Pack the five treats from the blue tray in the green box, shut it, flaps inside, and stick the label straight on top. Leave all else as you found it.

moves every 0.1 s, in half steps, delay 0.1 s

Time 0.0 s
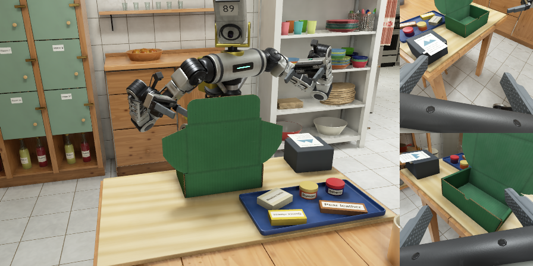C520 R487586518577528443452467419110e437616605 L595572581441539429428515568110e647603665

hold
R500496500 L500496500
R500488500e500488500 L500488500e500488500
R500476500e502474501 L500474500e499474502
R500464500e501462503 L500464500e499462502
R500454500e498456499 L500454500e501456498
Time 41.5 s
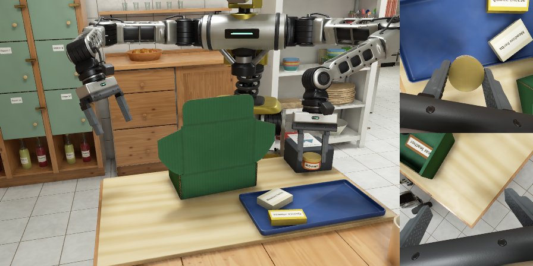C520 R442578475536591482454500411110e418521557 L575597465495596472402500519047e641521506

L477458587502490501500
L454472587500490500500
L437484582501492498500
L423494573503492499500e424488446
L415500563502490501500
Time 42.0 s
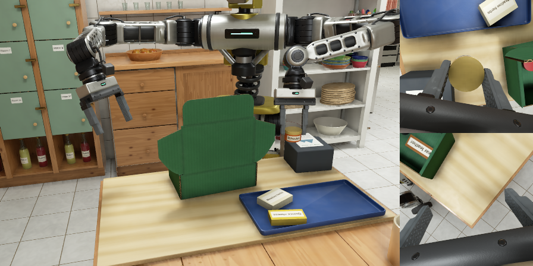C520 R442578475536591481454500411110e418521557 L562590488497596472401500511047e633518500

L408506546500490500500
L400510530500490500500
L398516512500490500500e384512464
L398520498500490500500e386512477
L398522489499492502500
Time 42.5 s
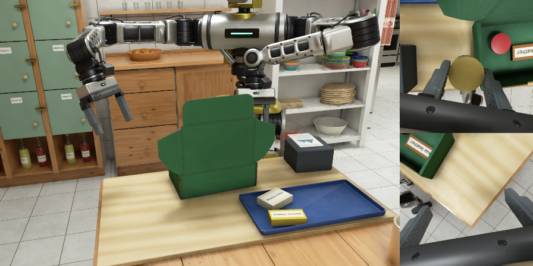C520 R442578475536591482454500411110e418521557 L535593495501596472400501501047e602521489

L401520484499492502500
L420518485499494502500
L443512489499496502500
L470506492
hold
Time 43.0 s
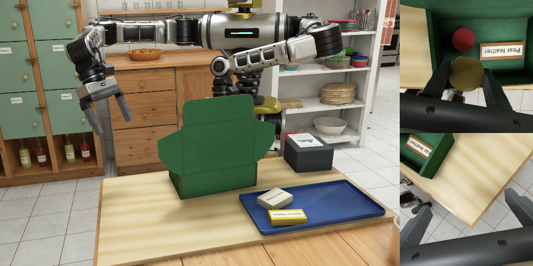C520 R442578475536591481454500411110e418521557 L517597492501596472400500496047e583526489

hold
hold
L500498500
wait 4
L498520499
L500542500
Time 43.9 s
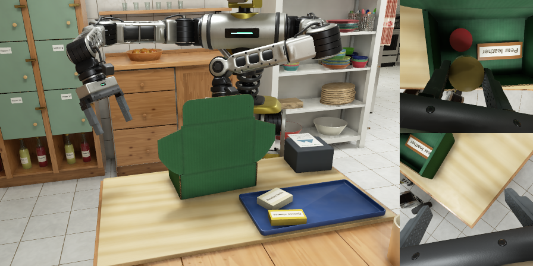C520 R442578475536591481454500411110e418521557 L517597492501596472400500496047e583526489

L500564500
L500572500
L500568500
L500554500
L500542500e494518504
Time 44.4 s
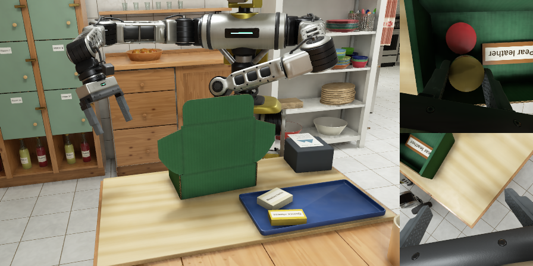C520 R442578475536591481454500411110e418521557 L516615492501596472400500496047e581537491

L500532500500500500512
L500518500
hold
hold
hold
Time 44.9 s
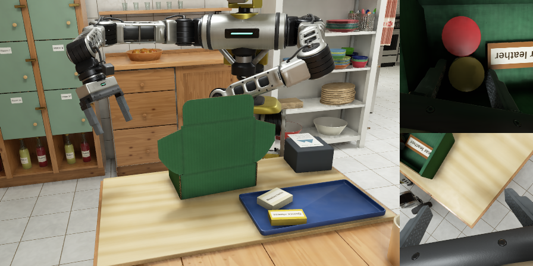C520 R442578475536591481454500411110e418521557 L516620492501596472400500496059e580539491

hold
L500478500
L500452500
L500426500
L504410502500500500509
L524412501500506500500
